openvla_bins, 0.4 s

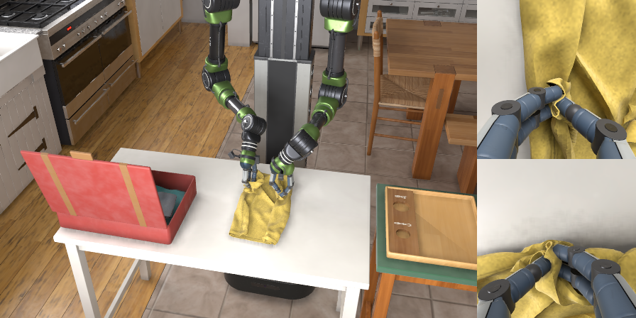R 42 95 2011, 5 85 52, 37 -50 78, 0, tips 0 -11 146, 12 4 148, -12 5 147. L 164 125 1946, 1 86 52, -97 -11 21, 0, tips 0 5 146, 12 -3 147, -12 -8 148. Base. Camera 1232, -1 -83 -56

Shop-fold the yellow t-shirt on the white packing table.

127 123 126 120 146 101 0 128 128 128 128 128 128 128 128 128 113 124 128 126 132 122 0 128 128 128 128 128 128 128 128 128 128 128 128
